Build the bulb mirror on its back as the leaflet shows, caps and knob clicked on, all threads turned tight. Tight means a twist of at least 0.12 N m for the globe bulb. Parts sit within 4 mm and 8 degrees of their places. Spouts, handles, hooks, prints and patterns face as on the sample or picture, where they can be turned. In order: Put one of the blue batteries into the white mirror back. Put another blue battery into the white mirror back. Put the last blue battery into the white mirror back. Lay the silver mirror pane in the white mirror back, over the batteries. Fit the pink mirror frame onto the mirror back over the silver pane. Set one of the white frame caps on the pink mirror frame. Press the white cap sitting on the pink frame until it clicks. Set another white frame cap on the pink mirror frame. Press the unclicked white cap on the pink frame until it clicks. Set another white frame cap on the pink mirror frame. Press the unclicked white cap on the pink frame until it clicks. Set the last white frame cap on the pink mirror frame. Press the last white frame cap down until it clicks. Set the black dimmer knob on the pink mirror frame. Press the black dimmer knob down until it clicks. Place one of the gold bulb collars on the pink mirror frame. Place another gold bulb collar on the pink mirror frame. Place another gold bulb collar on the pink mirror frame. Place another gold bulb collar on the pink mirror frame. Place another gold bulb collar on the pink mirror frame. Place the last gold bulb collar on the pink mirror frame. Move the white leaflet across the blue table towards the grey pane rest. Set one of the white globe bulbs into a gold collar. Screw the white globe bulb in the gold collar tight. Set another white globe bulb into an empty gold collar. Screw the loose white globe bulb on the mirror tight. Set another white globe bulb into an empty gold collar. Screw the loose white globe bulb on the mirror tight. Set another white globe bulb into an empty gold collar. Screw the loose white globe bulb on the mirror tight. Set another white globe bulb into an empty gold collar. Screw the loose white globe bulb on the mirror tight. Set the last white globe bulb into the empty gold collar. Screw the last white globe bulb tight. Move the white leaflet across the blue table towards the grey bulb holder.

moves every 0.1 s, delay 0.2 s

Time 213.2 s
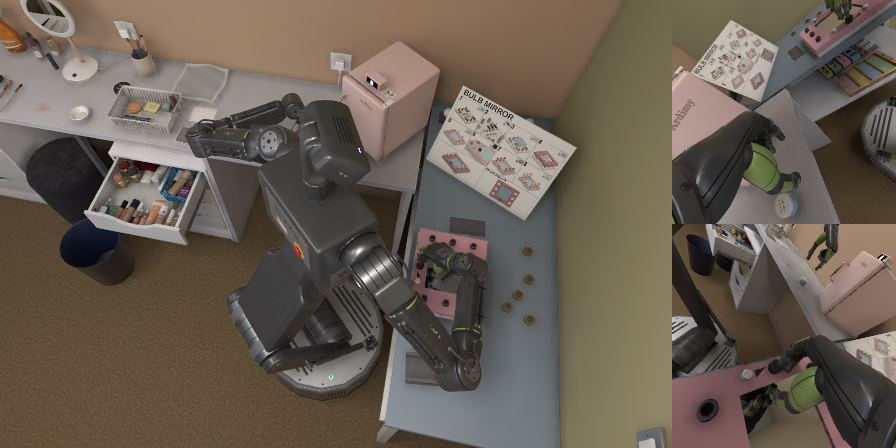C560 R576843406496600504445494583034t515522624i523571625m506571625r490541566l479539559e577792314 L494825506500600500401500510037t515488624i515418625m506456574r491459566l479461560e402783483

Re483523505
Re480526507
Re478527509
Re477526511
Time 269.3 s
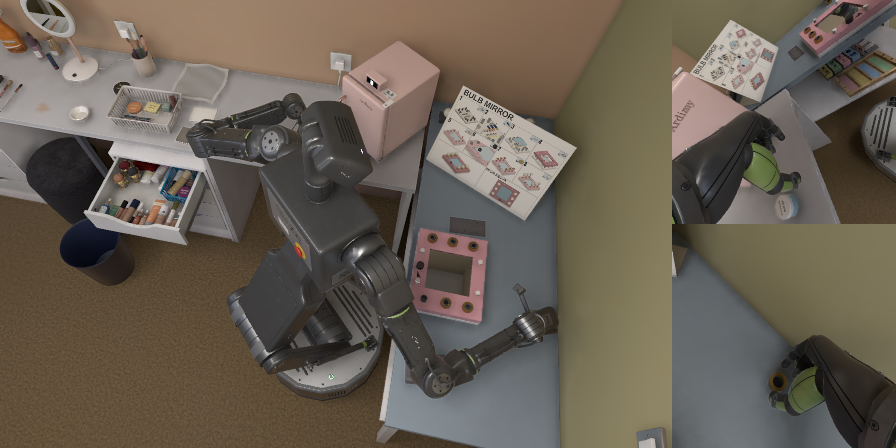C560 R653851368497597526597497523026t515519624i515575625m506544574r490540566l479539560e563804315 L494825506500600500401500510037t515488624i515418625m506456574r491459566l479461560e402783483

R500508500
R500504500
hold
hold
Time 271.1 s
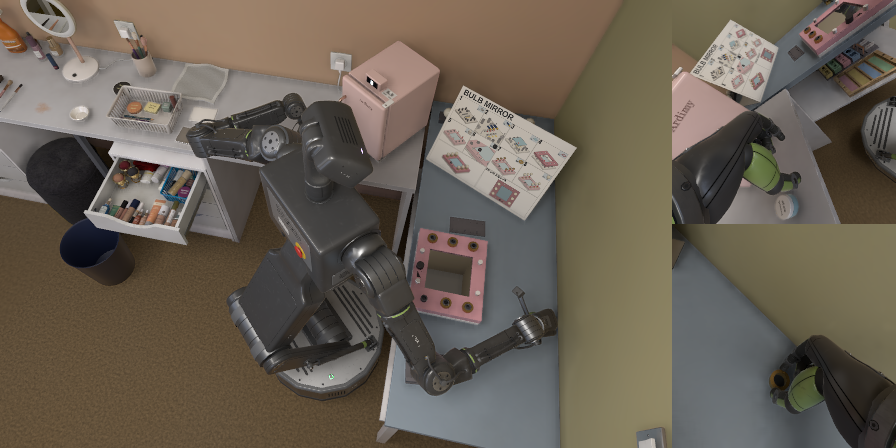C560 R654855368497597526597497523016t515524624i516566625m506544569r490540561l479539555e564806317 L494825506500600500401500510037t515488624i515418625m506456574r491459566l479461560e402784483

R489468502500488500500r500501499
R477471504500484500500i501494499m500501499
R467479507501482500500i501493499r499502500l500501500
R459487508501482500500t501508499i501492498r499502499
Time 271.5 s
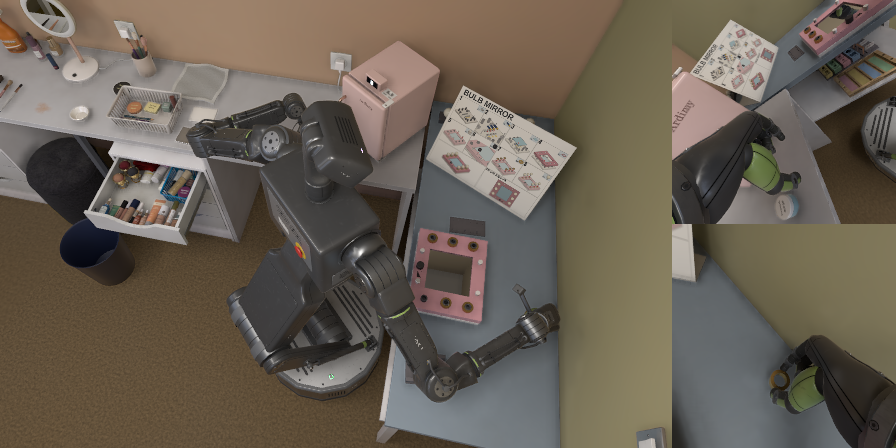C560 R650844369495597525594496535017t515523624i515567625m506544566r490541558l479540553e564801312 L494825506500600500401500510037t515488624i515418625m506456574r491459566l479461560e402783483

R455492509500482501500t501509499i501490498m500500499l500501499
R453496510500481501500t501511498i502489497m500500498r500501498
R453497510501481501500t501512497i502488497
R452497510501481500500t501513497i502487497l500500499
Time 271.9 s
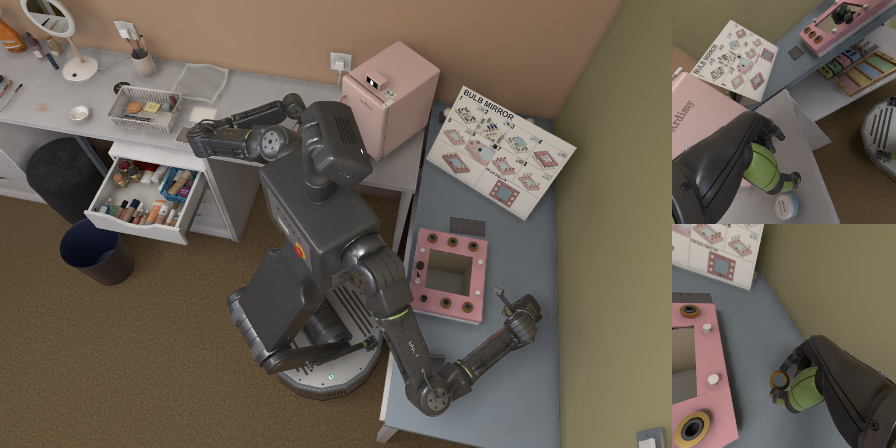C560 R632839372488597522581496559017t515523625i515567625m506545565r490543558l478541552e558796303 L494825506500600500401500510037t515488624i515418625m506456574r491459566l479461560e402784483

R452497511500481500500
R452498511500482501500
R452498510500482501500
R452497510500481501500t501511498i501489497m500501499
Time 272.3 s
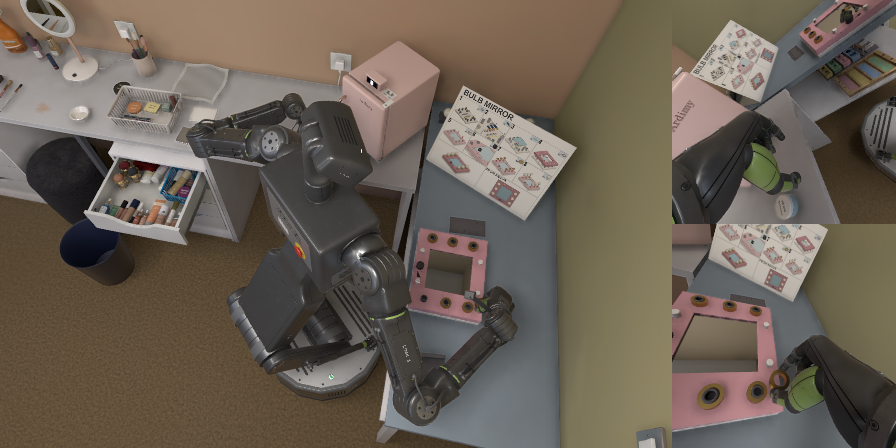C560 R610838376482597518561496579017t515524624i516566626m506545563r490543556l478542551e550793297 L494825506500600500401500510037t515488624i515418625m506456574r491459566l479461560e402783483

R453497511500481501500t501512497i501488496
R452498511500481501500t501513497i502487496
R454498510501482501500
R460501509501483501500t500509498i501492498
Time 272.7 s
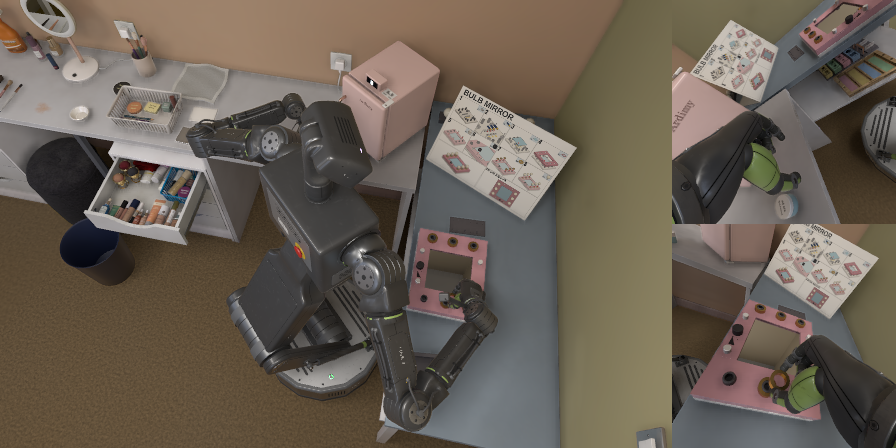C560 R589838379478597512537497593017t515524624i515566625m506545562r490543556l478542551e544791294 L494825506500600500401500510037t515488624i515418625m506456574r491459566l479461560e402783483

R468505508500485500500t501511498i501490498
R482509505500490500500t500507499i500494499
R494511502t500506499m500499502r500500501l501500501
R501508500
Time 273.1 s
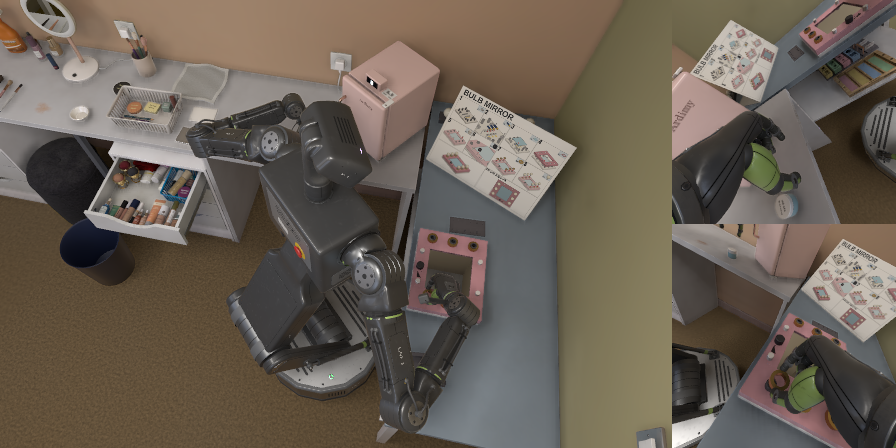C560 R572839382475597507513496599018t515524624i515567625m506545562r490543556l478542551e542789293 L494825506500600500401500510037t515488624i515418625m506456574r491459566l479461560e402783483

Rm500499503r500499502l501499502
hold
hold
hold
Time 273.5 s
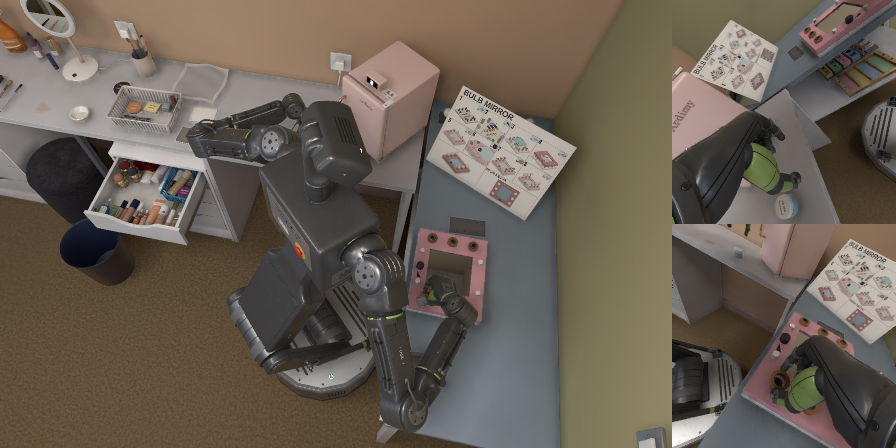C560 R572842382475597507512496599017t515524624i515567626m506544564r490542558l479541552e542790293 L494825506500600500401500510037t515488624i515418625m506456574r491459566l479461560e402784483

hold
hold
R501500500
hold
R501500500
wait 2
R500502500
R500505500
R500507500
R500507500
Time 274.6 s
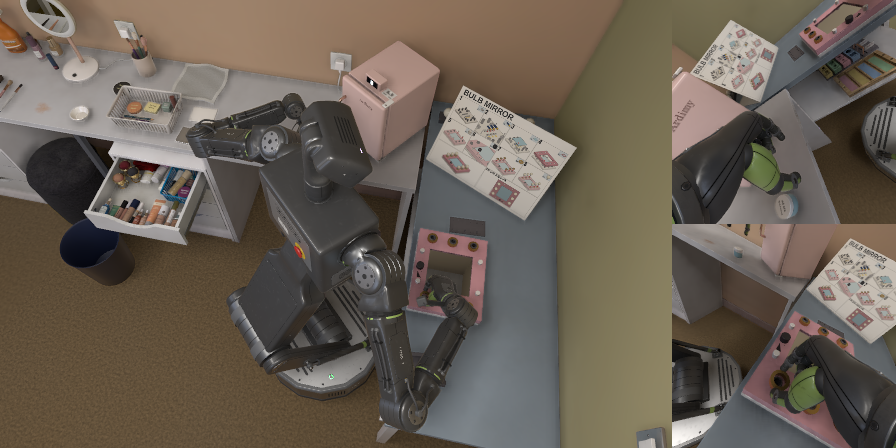C560 R572843382475597507512496599017t515524624i515567626m506544565r490542558l479541553e542790293 L494825506500600500401500510037t515488624i515418625m506456574r491459566l479461560e402784483

R501506500
R501506501
hold
hold
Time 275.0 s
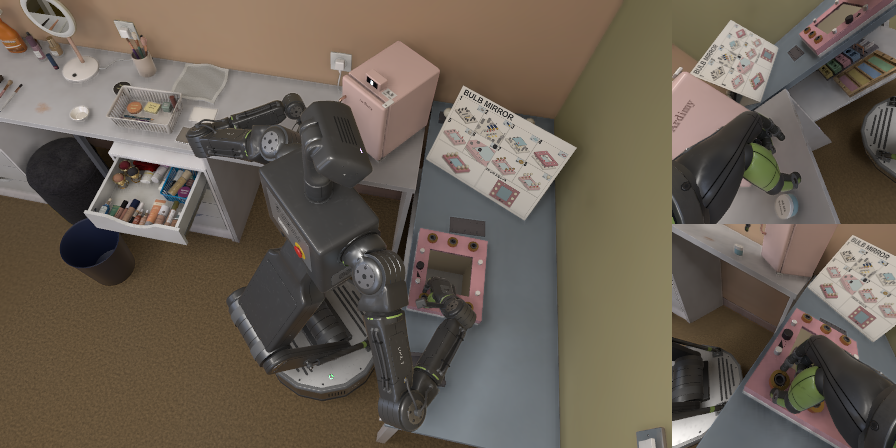C560 R572846382475597507512496599017t515524624i515567626m506544565r490542558l479541553e541791294 L494825506500600500401500510037t515488624i515418625m506456574r491459566l479461560e402784483

Rt499506499
hold
hold
Le505516492
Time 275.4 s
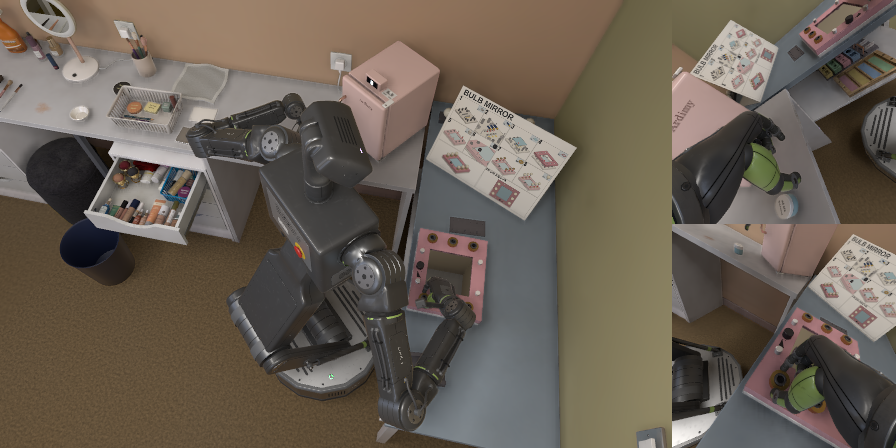C560 R572846382475597507512496599017t515523624i515567626m506544565r490542558l479541553e541792294 L494825506500600500401500510037t515488624i515418625m506456574r491459566l479461560e402784483

Le512532485
Rt501506499 Le517538483
Le521538483
L502499500e524536483
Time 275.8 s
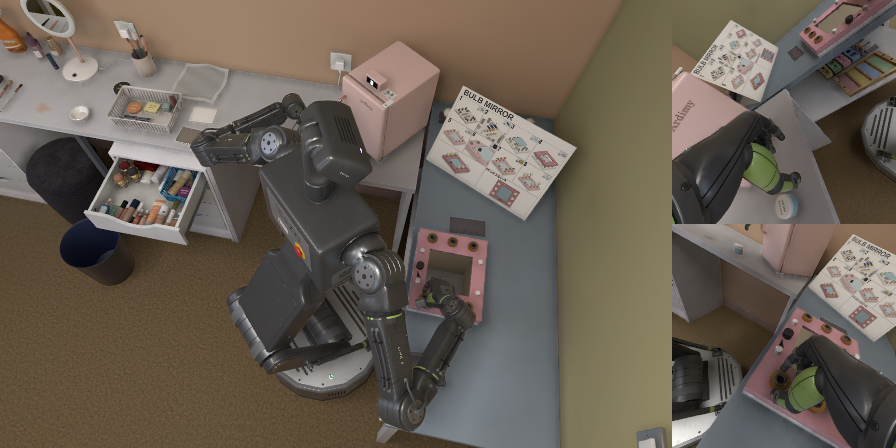C560 R572846382475597507512496599017t514523624i515567626m506544565r490542558l479541553e541792294 L494825506500600500401500510037t515488624i515418625m506456574r491459566l479461560e404790480

Le528535484
Le530533485
L501500501e533531485
L501499501e527522490
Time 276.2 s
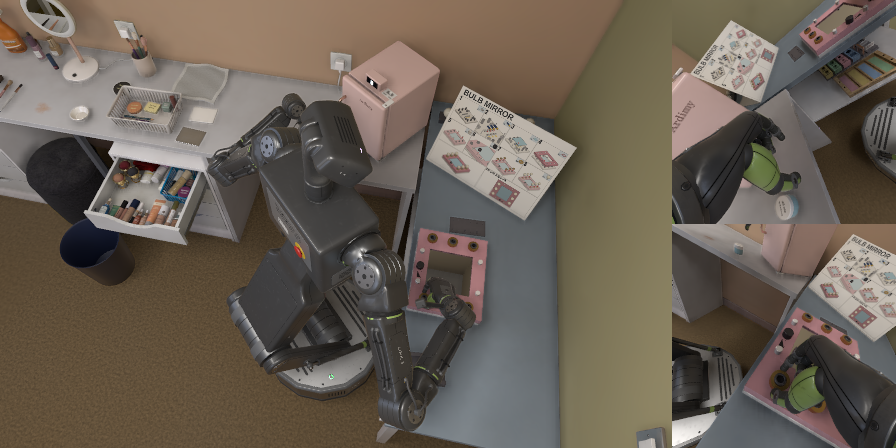C560 R572846382475597507512496599017t515523624i515567626m506544565r490542558l479541553e541792294 L494825506500600500401500511037t515488624i515418625m506456574r491459566l479461560e414806473

Le514511496
hold
Rt500506499
hold
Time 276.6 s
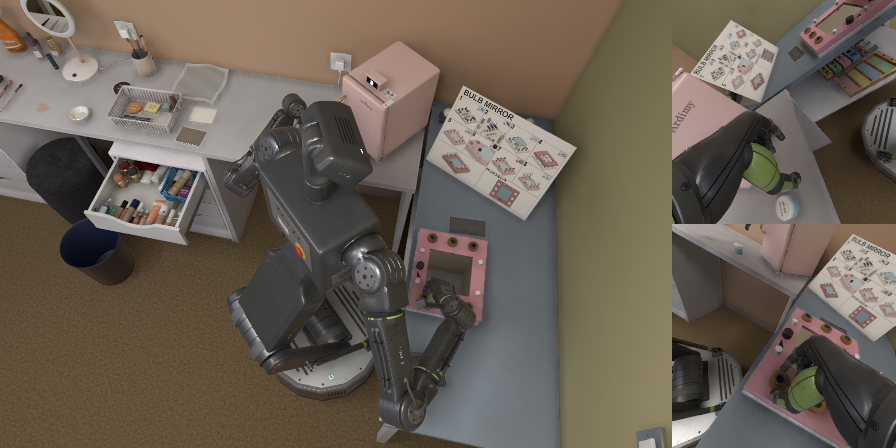C560 R572846382475597507512496599017t515523624i515567626m506544565r490542558l479541553e541792294 L494825506500600500401500511037t515488624i515418625m506456574r491459566l479461560e425816468

Ri501494499
Rt500503499i501497499 L501496500
Rt500499500i500501500 L501490500e496495509
R500499500t500497500i500502500 L504481500500501500500e491487521
Rt500495500i500504500 L509474499500502500500e495485531
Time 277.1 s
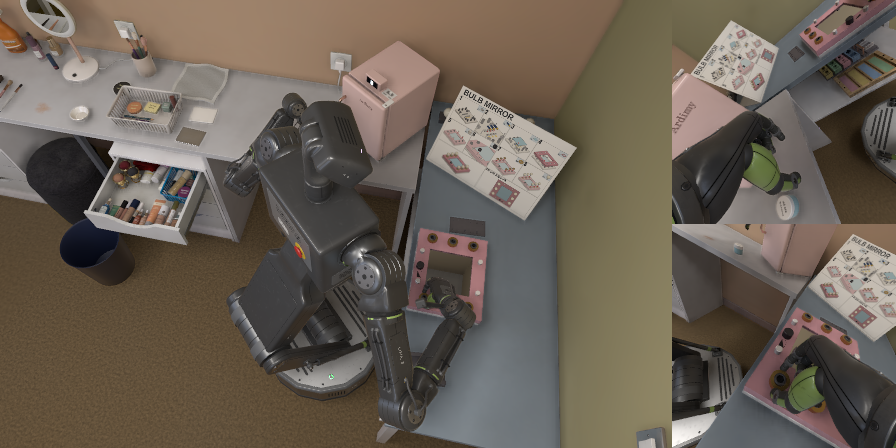C560 R572846382475597507512496599018t515523624i515567626m506544565r490542558l479541553e541792294 L494824506500600500401500511037t515488624i515418625m506456574r491459566l479461560e425816469

R501496501t500493500i500508500m500500502r500500502l500500502 L517468498500504500500e499479542
R501493501t500497500m500499505r500498503l500499504 L525463496499505500500e505473553
R501486501i500504500m500500506r500498504 L530462495499505500500e514472555
R500478500m500500505r500498503l500499504 L532462494500505500500
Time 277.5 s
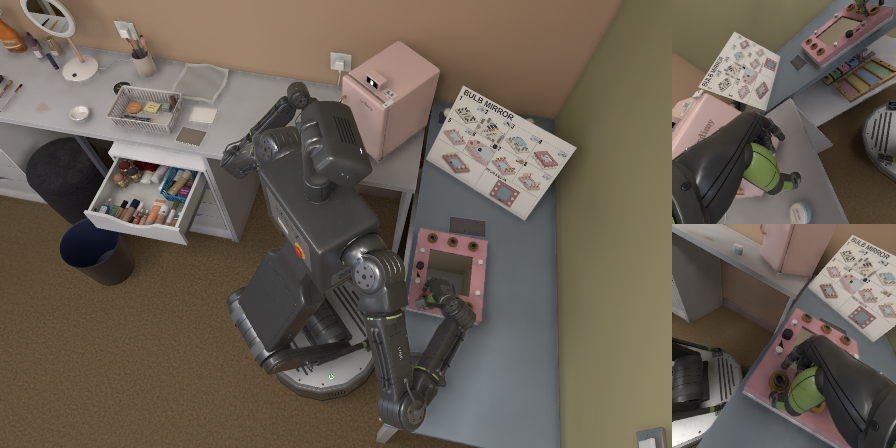C560 R572845382475597507512496599027t515517624i515574626m506544567r490542560l478540554e541791294 L499812505500600501401500515037t515488624i515418625m506456574r491459566l479461560e423809482

R501474500t500501500m500500504r500500502 L532463494500505499500
R501474500r500500502 L532463494499505499500
R500479500i500499500r500500502l501500501 L529466495499505500500
R500485500r500500502 L524470496500504500500
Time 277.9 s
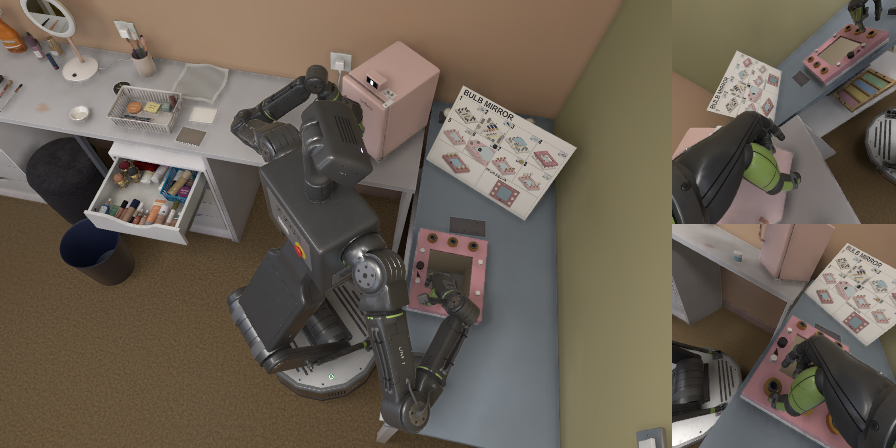C560 R572836382475597507512496599027t515518624i515576626m506543573r490540564l478539559e543788292 L513796503500600500403500522037t515488624i515418625m506456574r491459566l479461560e431795506

R500492500 L518478497500503499500
R500496500 L513485497
L507491498499501499500
hold
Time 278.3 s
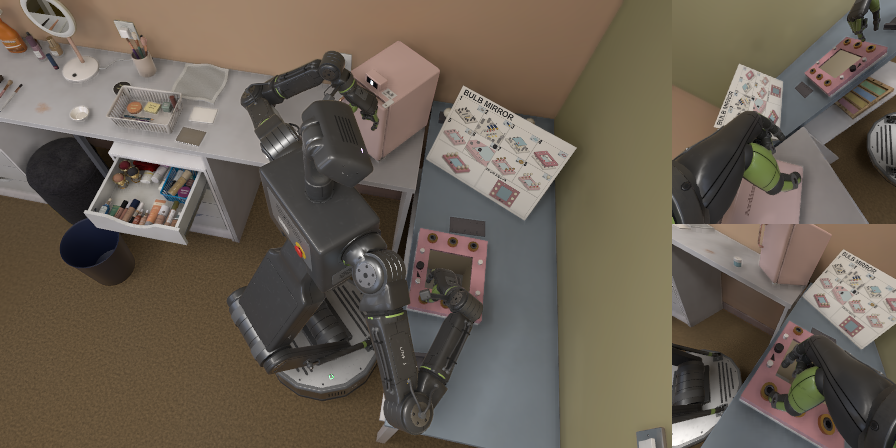C560 R572830382475597507512496599027t515518624i515575626m506543574r490540566l479539559e544786291 L522784502499600500404499528037t515488624i515418625m506456574r491459566l479461560e440780520

hold
hold
hold
hold
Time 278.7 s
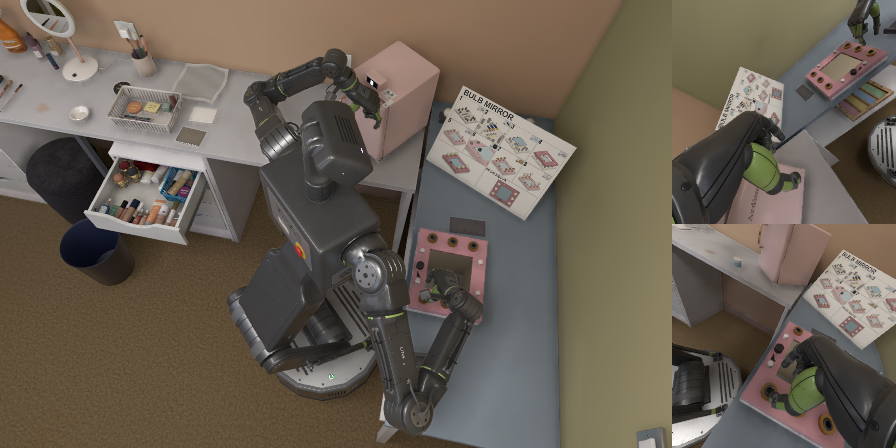C560 R572830382475597507512496599027t515518624i515575626m506543574r490540566l479539559e544786291 L523783501500600500404500528037t515488624i515418625m506456574r491459566l479461560e442779521

L500500501
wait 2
L500498500
L500493500
L502488500
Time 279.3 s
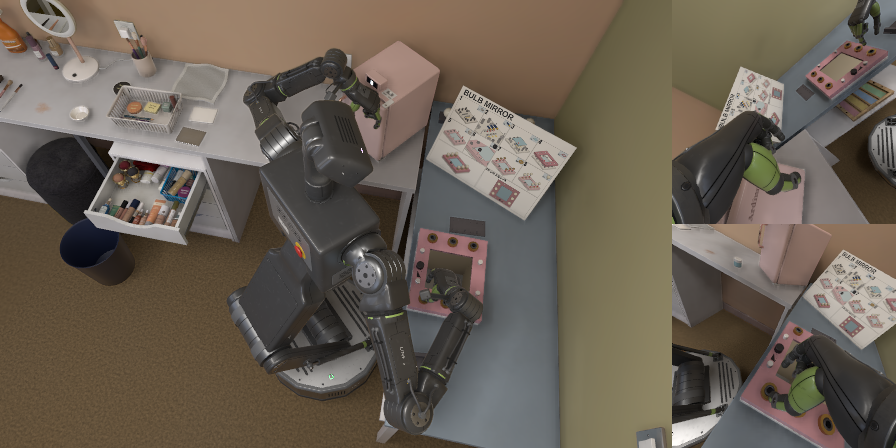C560 R572830382475597507512496599027t515518624i515575626m506543574r490540566l479539559e544786291 L524783501500600500404500528037t515488624i515418625m506456574r491459566l479461560e442779521

L510487495501501500500
L519493489500502500500
L527508483500503500500
L533523479500503500500
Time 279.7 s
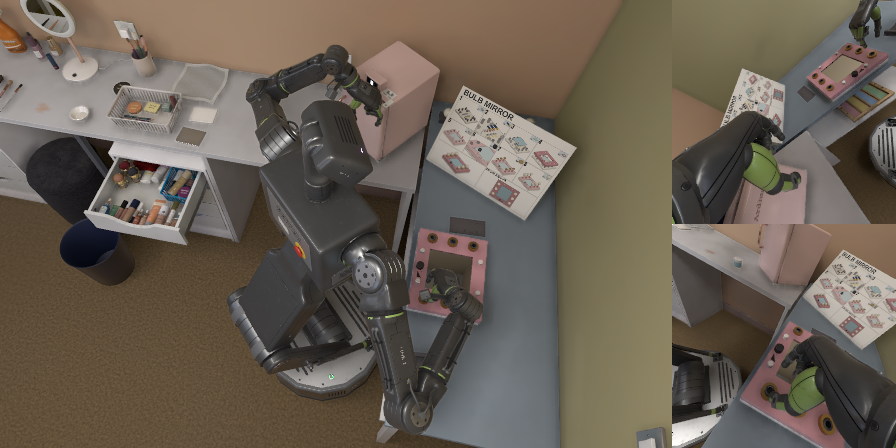C560 R572830382475597507512496599027t515518624i515575626m506543574r490540566l479539559e544786291 L525779501500600500404500529037t515488624i515418625m506456574r491459566l479461560e446777523

L534529478500503500500
L534530478500503499500
L534530478500503499500
L533530479500503499500
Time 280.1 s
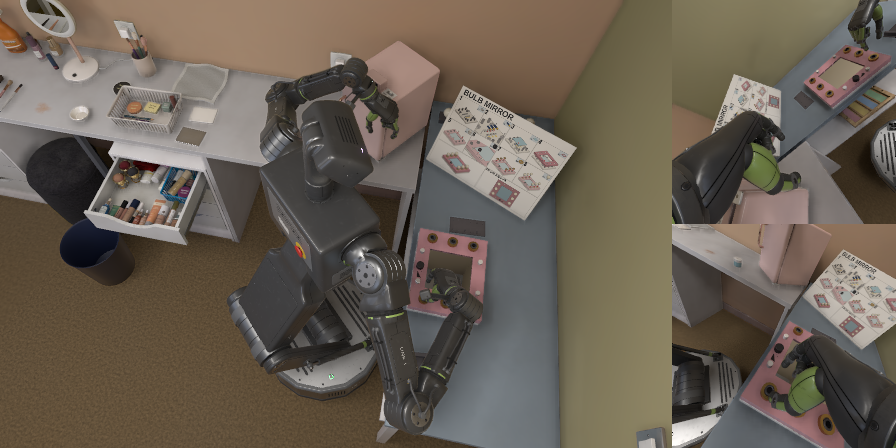C560 R572830382475597507512496599027t515518624i515575626m506543574r490540566l479539559e544786291 L539787493499600500406499533037t515488624i515418625m506456574r491459566l479461560e461783523

L533530479500503499500
L533531479500503499500
L534531478501503499500
L533530479501503499500
